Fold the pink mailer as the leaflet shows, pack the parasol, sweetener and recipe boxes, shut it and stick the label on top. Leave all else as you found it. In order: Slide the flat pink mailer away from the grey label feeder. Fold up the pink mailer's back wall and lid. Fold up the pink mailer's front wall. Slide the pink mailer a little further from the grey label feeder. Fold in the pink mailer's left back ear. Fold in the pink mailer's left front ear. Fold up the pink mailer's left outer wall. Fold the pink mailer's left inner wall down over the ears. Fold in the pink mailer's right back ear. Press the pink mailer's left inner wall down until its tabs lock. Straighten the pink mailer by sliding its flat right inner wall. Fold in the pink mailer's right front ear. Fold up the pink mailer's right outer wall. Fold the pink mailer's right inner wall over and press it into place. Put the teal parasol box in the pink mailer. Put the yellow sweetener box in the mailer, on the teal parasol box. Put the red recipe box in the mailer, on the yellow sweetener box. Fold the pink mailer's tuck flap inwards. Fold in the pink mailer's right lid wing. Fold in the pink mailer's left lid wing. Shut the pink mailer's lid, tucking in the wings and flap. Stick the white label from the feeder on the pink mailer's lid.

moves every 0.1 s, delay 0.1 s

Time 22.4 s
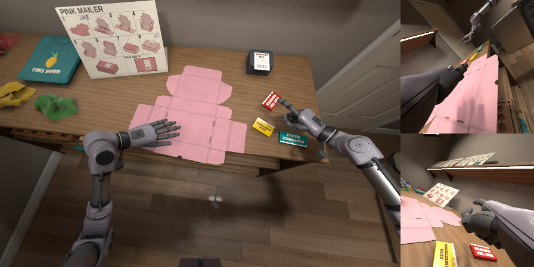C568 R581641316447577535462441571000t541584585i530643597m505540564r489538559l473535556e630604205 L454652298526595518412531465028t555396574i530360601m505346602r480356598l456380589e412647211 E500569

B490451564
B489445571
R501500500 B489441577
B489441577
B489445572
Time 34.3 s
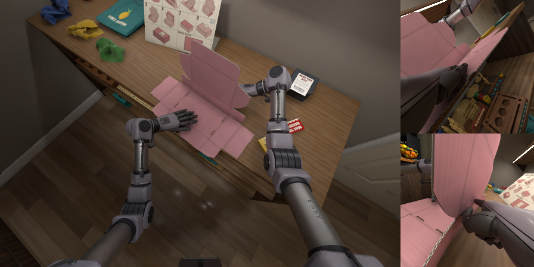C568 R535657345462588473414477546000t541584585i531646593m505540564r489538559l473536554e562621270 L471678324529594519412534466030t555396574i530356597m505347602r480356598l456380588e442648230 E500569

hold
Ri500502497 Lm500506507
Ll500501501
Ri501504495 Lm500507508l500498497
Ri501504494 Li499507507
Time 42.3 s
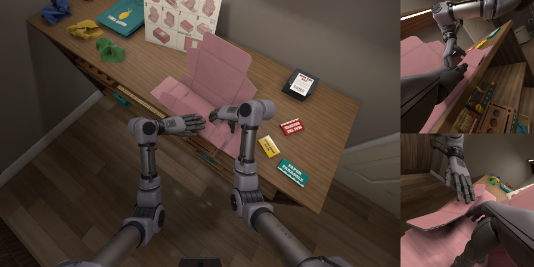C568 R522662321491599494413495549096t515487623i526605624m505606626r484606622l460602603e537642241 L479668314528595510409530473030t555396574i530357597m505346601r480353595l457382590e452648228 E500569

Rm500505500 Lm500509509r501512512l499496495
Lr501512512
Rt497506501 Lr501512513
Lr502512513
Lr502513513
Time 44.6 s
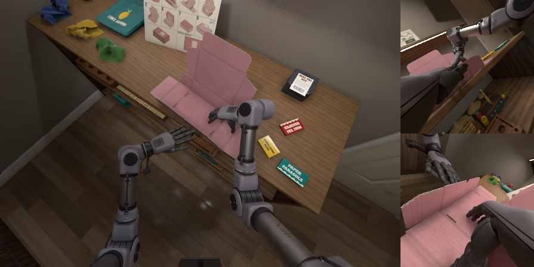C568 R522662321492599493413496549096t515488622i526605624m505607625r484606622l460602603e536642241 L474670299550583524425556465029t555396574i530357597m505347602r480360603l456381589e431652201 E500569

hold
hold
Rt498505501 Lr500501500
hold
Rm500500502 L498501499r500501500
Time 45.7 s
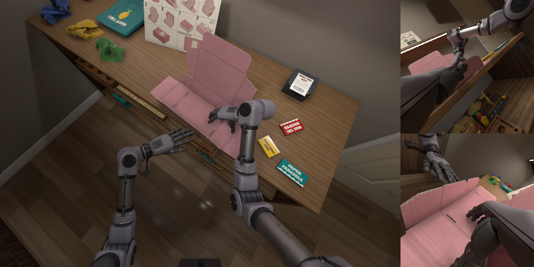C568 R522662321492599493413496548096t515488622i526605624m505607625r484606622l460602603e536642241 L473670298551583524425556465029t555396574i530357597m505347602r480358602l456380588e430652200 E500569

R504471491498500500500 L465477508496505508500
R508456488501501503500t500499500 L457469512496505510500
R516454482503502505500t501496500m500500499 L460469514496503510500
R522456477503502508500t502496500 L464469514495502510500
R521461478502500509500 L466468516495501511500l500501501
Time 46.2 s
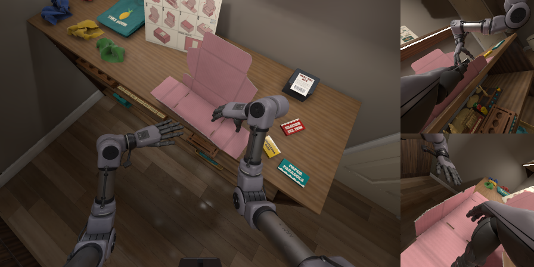C568 R526647316488599495414492550096t514490623i526605624m505606626r484606622l460602603e540643242 L457659302541590517417544467029t555396574i530357597m505347602r480358602l456380588e411647211 E500569

R514474486 L466465520495499511500l500498497
R505490494 L468465521495497511500
L468464520495496512500
L473466517496496511500
L484478511498497507500
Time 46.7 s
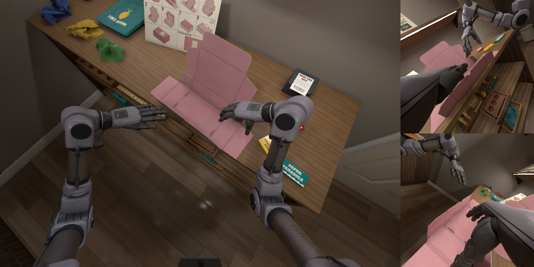C568 R531636310481598497414485549096t515488623i526605624m505607625r484606622l460602603e554644241 L439641311522597509411524462029t555396574i530357597m505347602r480358602l456380589e397636229 E500569

hold
hold
L501501500
hold
hold
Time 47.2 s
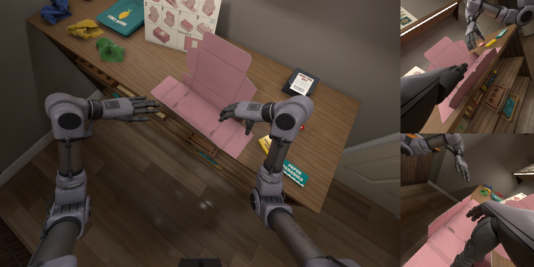C568 R531636310481598497414485550096t515488623i526605624m505607625r484606622l460602603e554644241 L434635314516598507411517459029t555396574i530357597m505347602r480358602l456380588e396633234 E500569

hold
R500500501 L501500501
hold
hold
hold
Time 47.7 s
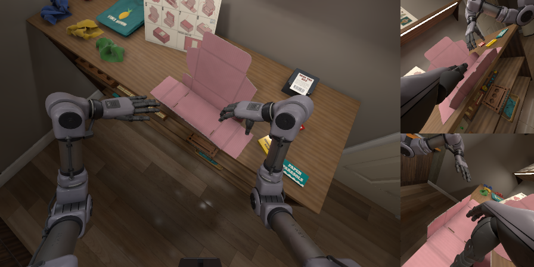C568 R531636310481598497414485549096t515488623i526605624m505607625r484606622l460602603e554644241 L435635315516598508411517459029t555396574i530357597m505347602r480358601l456380588e397634235 E500569

hold
Lt504502501i500502502m500500501r500499499l500501500
Lt519519512i499510511m500506507
Lt522547530i497522520m500519515r501505504
Lt499575543i496531522m500531518r502521515l501504504
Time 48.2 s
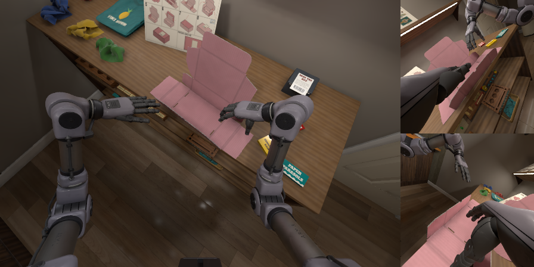C568 R531636310481598497414485549096t515488623i526605624m505607625r484606622l460602603e554644241 L435635315516598507410517459039t573415587i529367608m505355610r480360603l457383591e397634235 E500569

Lt456588538i497523514m500531514r503526517l502510509
Lt446568520i498515507m500523508r502524512l503513510
Lt460538504i499507503m500516504
Lt484517498r501509502
Lt489508498l500502501
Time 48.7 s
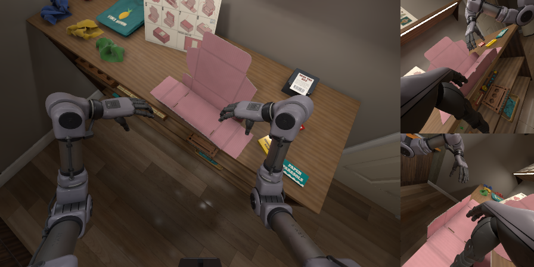C568 R531636310481598497414485549096t515488623i526605624m505607625r484606622l460602603e554644241 L435635315516598507410517459096t524506625i526393624m505391625r483390621l460396602e397634235 E500569

Ll500501501
Lt516496499i501487495m500511501r501507501l501505503
Lt517486501i501489495m500515501r501515503l503512505
Lt517468502i501491496m500515501r501515502l503512505
Lt515467499i501491495m500515500r501515501l503512504
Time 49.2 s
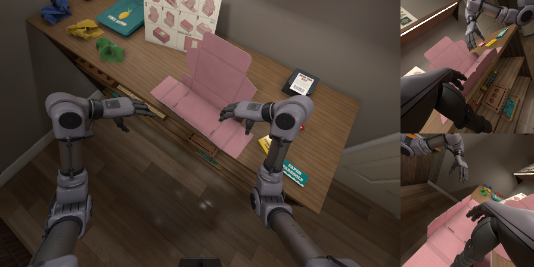C568 R531636310481598497414485549096t515488623i526605624m505607625r484606622l460602603e554644241 L435635315516598507411517459092t533501624i527384619m505406626r485404624l462406607e397634235 E500569

Lt513464493m500515499r501515500l503512503
Lt509464488i501495496m500514498r501515499l503512502
Lt505466484i501495496m500514497r501514498l503513502
Lt501469480i501493495m500514496r501514497l503513501
Lt497473477i501491492m500513495r501514496l503513500
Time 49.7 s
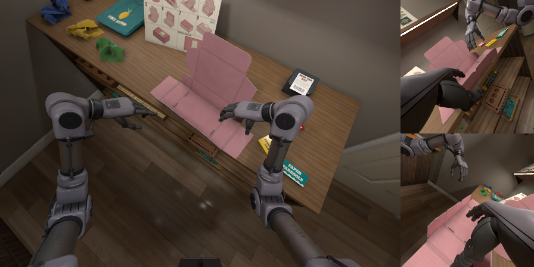C568 R531636310481598497414485549096t515488623i526605624m505607625r484606622l460602603e554644241 L435635315516598507411517459028t549445611i528374613m505429624r487428622l466425611e397634235 E500569

Lt492477477i501492493m500513494r501513496l503512499
Li501493493m500512493r501513495l503512498
Li501491491m500512493r501512494l502512497
Li501492492m500511493r501512493l502512497
Lm500510492r501511493l502507497
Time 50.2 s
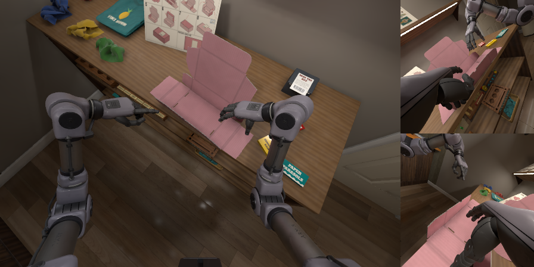C568 R531636310481598497414485549096t515488623i526605624m505607625r484606622l460602603e554644241 L435635315516598507411517459000t542417585i530360601m505449613r489449614l470446609e397634235 E500569

Lt500499500m500510491r501511492l502511495
Lm500509491r501510491l502511495
Lm500508490r501509491l502510494
Lm500507490r501509490l502510493
Lm500507490r500508490l502510493
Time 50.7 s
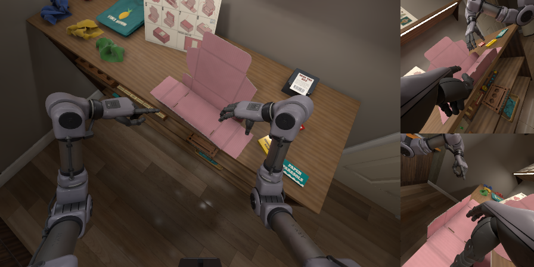C568 R531636310481598497414485549096t515488623i526605624m505607625r484606622l460602603e554644241 L435635315516598507411517459000t542416585i530357597m505464599r490466601l474462601e397634235 E500569

Lm500506490r500507490l502508493
Lm500505490r500506489l501505495
Lm500503492r500505490l500502496
Lm500501494r500502492l500501497
Lm500499495r500500494l500501497
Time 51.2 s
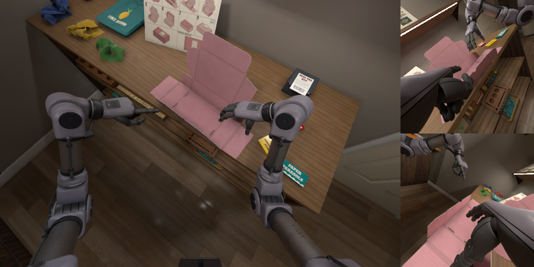C568 R531636310481598497414485549096t515488623i526605624m505607625r484606622l460602603e554644241 L435635315516598507411517459000t542416585i530357597m505472583r491477584l476472591e397634235 E500569

Lm500498496r500499496l500501496
Lm500498496r500499496l500501496
Lm500498496r500499496l500501496
Lm500498496r500499496l500501496
Lm500498496r500499496l500501496
L500500499m500498496r500498496l500501496
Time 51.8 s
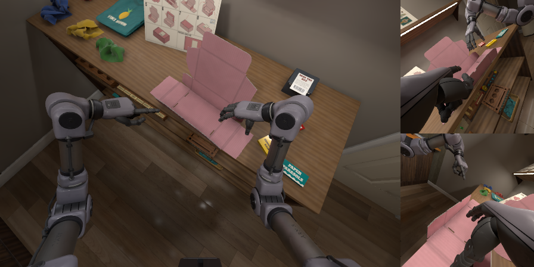C568 R531636310481598497414485549096t515488623i526605624m505607625r484606622l460602603e554644241 L435635315516598507410517459000t542416585i530357597m505469575r490475575l476474585e397634235 E500569

Lm500498497r500498496l500501496
Lm500498497r500498496l500500496
Lm500497497r500498496l500500496
Lr500497498l499496500
Lm500497497r500498497l500500496
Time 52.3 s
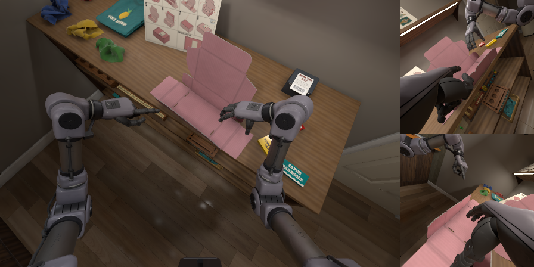C568 R531636310481598497414485549096t515488623i526605624m505607625r484606622l460602603e554644241 L435635314516598507410517459000t542416585i530357597m505466570r490472569l476475578e396634235 E500569

Lm500497497r500498497l500500495
Lm500497497r500498496l500501494
Lm500497497r500497497l500500496
Lr500497497l500499496
Lr500497497l500499496
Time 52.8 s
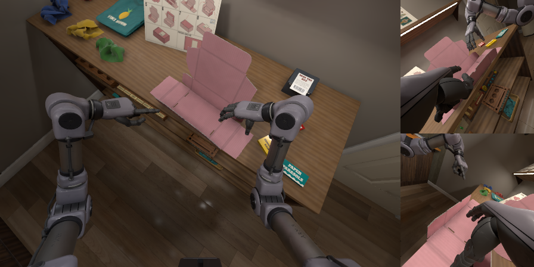C568 R531636310481598497414485549096t515488623i526605624m505607625r484606622l460602603e554644241 L435635314516598507410517459000t542416585i530357597m505460564r489467563l476474571e396634235 E500569

Lr500497497l500499497
Lr500497498l500499497
Lr500498498l500499497
Ll500499497
Ll500498497
Ll500498497
Ll500498497
Ll500498497 B500504497
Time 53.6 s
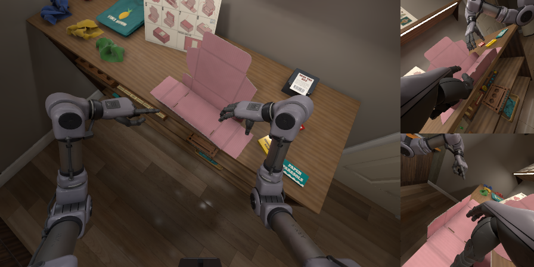C568 R531636310481598497414485549096t515488623i526605624m505607625r484606622l460602603e554644241 L435635314516598507410517459000t542416585i530357597m505460564r489463558l475470562e396634235 E500569

Ll500498497 B500512490
Ll500498497 B501522482
Ll499498497 B501531474
Ll499498498 B501540467
Ll499498498 B502548461
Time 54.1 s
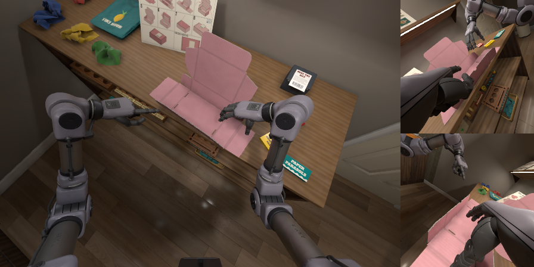C568 R531636310480598497414485549096t515488623i526605624m505607625r484606622l460602603e556644242 L435635314516598507410517459000t542416585i530357597m505460564r489463558l474467557e398634233 E500569

Ll499497498 B502555455
B503561449
B503566445
B504570442
B504570442
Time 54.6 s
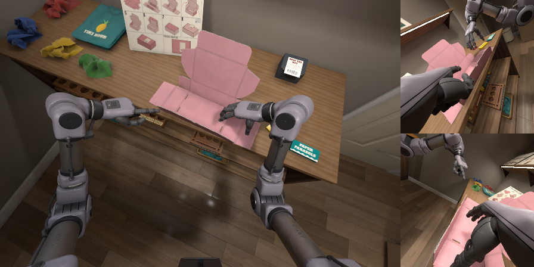C568 R531636310480598497415484550096t515488623i526605624m505607625r484606622l460602603e557644242 L435635314515599507410517459000t542416585i530357597m505460564r489463558l473464555e399634233 E500569

B504572439
B504571440
B504569442
B504566446
B503560450
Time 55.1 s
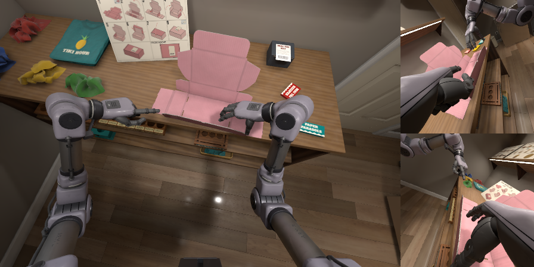C568 R531636310480598497415484550096t515488623i526605624m505607625r484606622l460602603e557644242 L435635314515599507410517459000t542416585i530357597m505460564r489463558l473464555e399634233 E500569

B502554455
B502547460
B501538468
B501530475
B500520483
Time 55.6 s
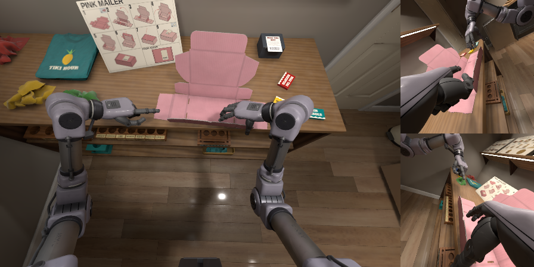C568 R531636310480598497415484550096t515488623i526605624m505607625r484606622l460602603e556644241 L435635314516599507410517459000t542416585i530357597m505460564r489463558l473464555e398634234 E500569

B500510492
hold
hold
hold
hold
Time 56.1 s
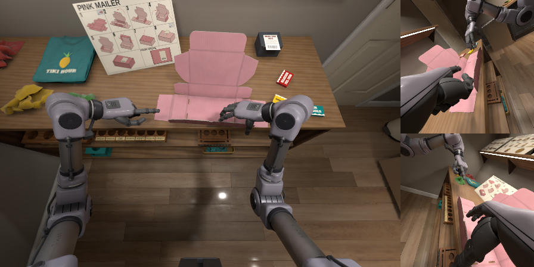C568 R531636310481598497414485549096t515488623i526605624m505607625r484606622l460602603e554644241 L435635314516598507411517459000t542416585i530357597m505460564r489463558l473464555e396634235 E500569

R502500502 L499501503
R517501511499500497500 L496505517498498504500
R533502522498499493500 L493509532496496508500
R543502529498499492500 L494511541495495509500
R543502529497499492500 L492512542494495510500
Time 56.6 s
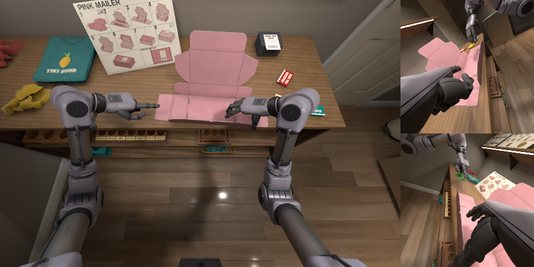C568 R540637316487599495413491549096t515488623i526605624m505607625r484606622l460602603e561642245 L432638323509600504411510455000t542416585i530357597m505460564r489463558l473464555e404634242 E500569

R541503526497500492500 L492512540494496511500
R541503527498500492500 L492512541495495511500
R542503527499499492500 L494511542495495510500
R542504527499499492500 L495514541495496510500
R541503528498500492500 L499520538497497509500
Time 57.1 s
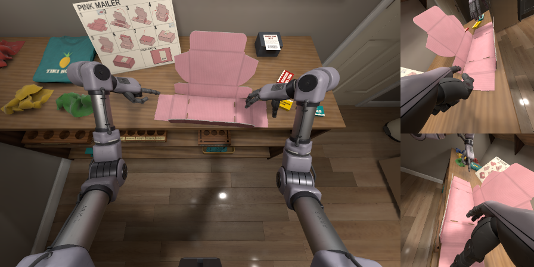C568 R563639330501599490412505548096t515488623i526605624m505607625r484606622l460602603e574631257 L428645344493599493415490448000t542416585i530357597m505460564r489463558l473464555e423627263 E500569

R540503528498499491500 L504529534499498506500
R541503528497499491500 L509537530
R538505528497499491500 L510538525501500502500
R529514530498499492500 L507530515
R516525531499499494500 L503518505
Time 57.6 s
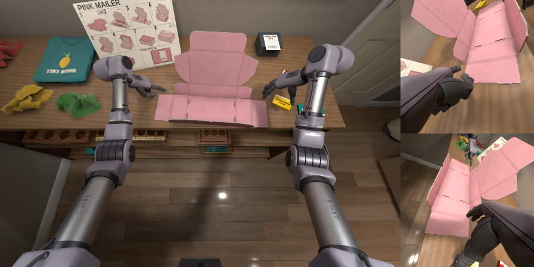C568 R585641345515598484414521546096t515488623i526605624m505607625r484606622l460602603e577615270 L431661359486598490417483447000t542416585i530357597m505460564r489463558l473464555e433614275 E500569

R503532527 L500511500
R496532523 L499510499
R494530518 L500508499
R495525509
R498518500 L499503497500502500500i500499498
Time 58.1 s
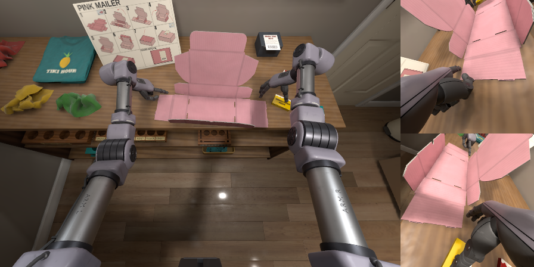C568 R586657356518597483414524545096t515488623i526605624m505607625r484606622l460602603e572597282 L431666360485599491417483446000t542416585i530356596m505460564r489463558l473464555e434614276 E500569

R499510493 L497503491499505500500i500497496
R498504488 L496503487499509500500i500497496
R497504485 L495502486500511501500i500500499
R498504485 L495501488500512501500i500502502
R498504485m500499501 L496501490499512500500i499505505
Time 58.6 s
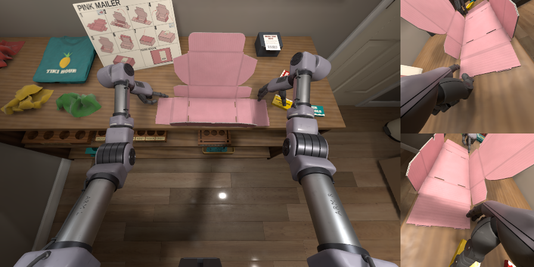C568 R585659353518597485414523545096t515488623i526605624m505607625r484606622l460602603e572607277 L429667355484599493411483458000t542416585i531353592m505460564r489463558l473464555e432617274 E500569

R498504484 L496501490499512500500i499509510
R498504484 L496501490500511500500i499507509
R498504485m500498501 L497502490500510501500i499504506
R498504486 L497502490499510501500i499504505
R499504488 L498503491499508501500i499505506
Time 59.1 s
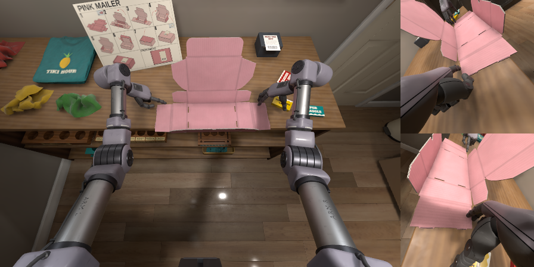C568 R585659346518597485414523546096t515488623i526605624m505607625r484606622l460602603e574617270 L428667351484599497404484476000t542416585i530356596m505460564r489463558l473464555e430618273 E500569

R499504490m500498501 L498503493499506501500i499506507
R499504492m500497501 L499503494499505502500
L499503496499503502500
Li499505505
Li500502502
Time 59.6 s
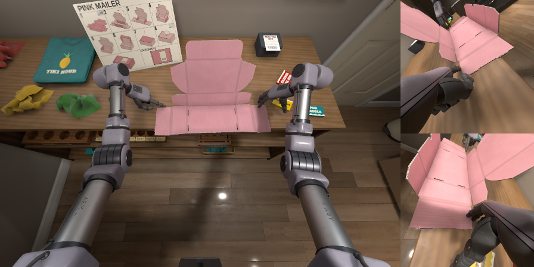C568 R584659344518597485414523546096t515488623i526605624m505607625r484606622l460602603e575620267 L427667350484599498403484484000t542416585i530357597m505460564r489463558l473464555e429617273 E500569

Rm500497501 Li500501500
R500498496 L499500497i500501500
R500487496 L500494497i500502501
R500476498 L500488498i500502503
R500469501m500501500 L500485501
R497472498501497501500m500502499 L500487502i500500501
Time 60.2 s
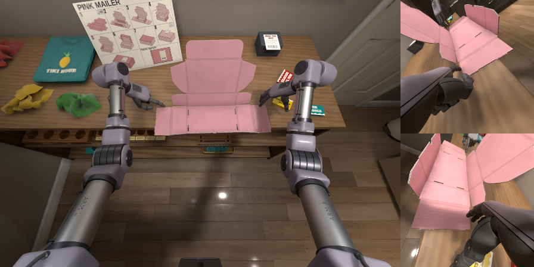C568 R584654343518597484414524545096t515488623i526605624m505604626r484606622l460602603e575619268 L427664349483599497403483484000t542416585i530358597m505460564r489463558l473464555e429618273 E500569

R493479491502491504500 L500493500i500499499
R491486486503487506500
R493490488504489507500
R494493491504492507500
R495493492504493507500
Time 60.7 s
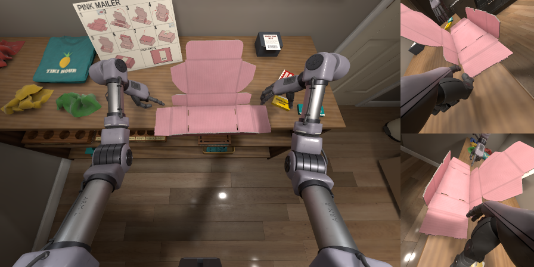C568 R581644339514599491407516533096t515488623i526605624m505606625r484606622l460602603e579620266 L427661349483598497403482485000t542416585i530357597m505460564r489463558l473464555e429617273 E500569

R494492490505492507500
R492490487507489508500
R487488485507487509500
R481487484507486510500
R471490486505488509500
